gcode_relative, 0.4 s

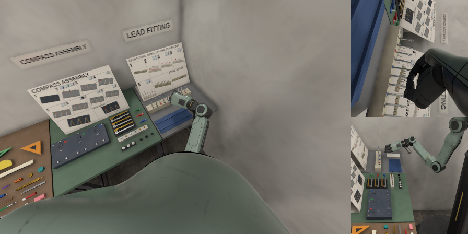R 668 152 904, 84 26 -48, -19 96 19, 0, tips 22 49 128, 26 62 130, 8 53 81, -13 50 72. Base. Head 14 56. Camera 99 18 1531, 54 14 -83, 25 -97 0

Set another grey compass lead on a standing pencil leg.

G91 G1 X-6.2 Y70.5 Z22.4 A-1.6 B7.8 C-0.2 S0.5
